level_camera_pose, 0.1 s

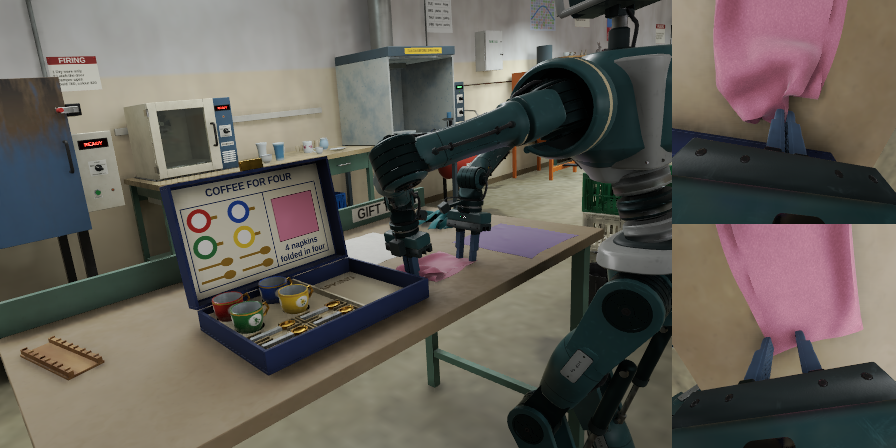R 313 433 1264, -12 99 -9, -61 -1 79, 32. L 150 434 1136, 11 99 10, 62 0 -78, 2. Base. Camera 449, -2 24 97, 100 10 0
R578608566488599491439499579032 L538608534511599510562500422002 B500500500

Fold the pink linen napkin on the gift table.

R578608566488599491439499579045 L538609534511599509562500422001
